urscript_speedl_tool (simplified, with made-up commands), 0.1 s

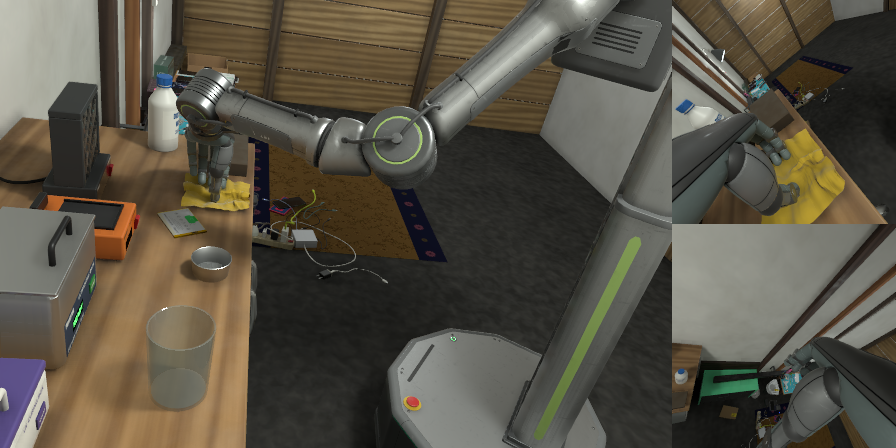R 52 -360 1466, 0 100 0, -87 0 50, 114, tips 18 -13 147, 25 124 148, 5 125 149, -15 125 145, -33 123 122. L -145 546 1025, 0 100 0, 6 0 -100, 37, tips 18 -28 148, 25 -83 149, 5 -83 149, -15 -84 145, -32 -86 130. Camera 1365, 8 50 86, 99 -17 0

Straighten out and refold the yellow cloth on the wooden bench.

right: speedl(in_tool([0.000, 0.000, 0.000, 0.00, 0.00, 0.00]), a=5)
right: rq_move(0)
right: set_thumb([0.000, 0.000, 0.000])
right: set_index([0.000, 0.000, 0.000])
right: set_middle([0.000, 0.000, 0.000])
right: set_ring([0.000, 0.000, 0.000])
right: set_little([0.000, 0.000, 0.000])
left: speedl(in_tool([0.001, 0.001, 0.015, 0.00, 0.00, 0.00]), a=5)
left: rq_move(173)
left: set_thumb([0.000, 0.000, 0.000])
left: set_index([0.000, 0.000, 0.000])
left: set_middle([0.000, 0.000, 0.000])
left: set_ring([0.000, 0.000, 0.000])
left: set_little([0.000, 0.000, 0.000])
